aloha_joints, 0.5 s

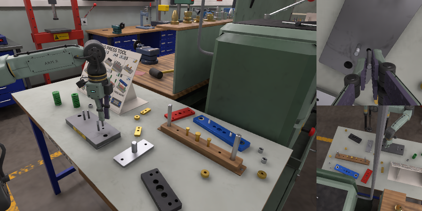R joints -84 103 76 110 -107 -98 32, 623 205 85, 0 0 -100, 87 49 0, 7. Torso joints 612. Base. Camera 287 -396 485, 65 60 -47, 69 -73 2
[-1.471, 1.796, 1.330, 1.915, -1.868, -1.714, 0.561, 0.06, 0.612, 0.000, 0.000, 0.000]

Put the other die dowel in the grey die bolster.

[-1.473, 1.777, 1.347, 1.933, -1.843, -1.699, 0.552, 0.00, 0.612, 0.000, 0.000, 0.000]
